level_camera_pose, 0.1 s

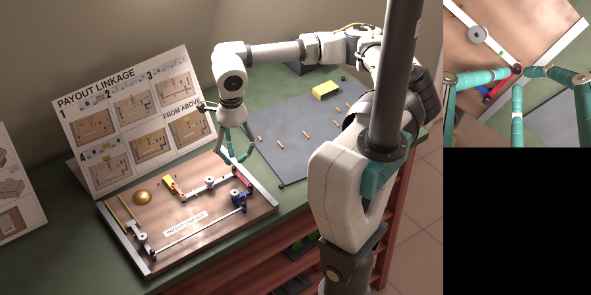R -24 1302 1298, 0 100 0, 70 0 72, 19, tips 0 -16 200, 14 8 200, -14 8 200. Base. Camera 1395, -3 70 72, 100 4 0
R494826574500600500570500572019t500500500i500500500m500500500 B500500500

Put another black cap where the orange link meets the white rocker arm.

R494825574500600500570500572020t500501500m501500500
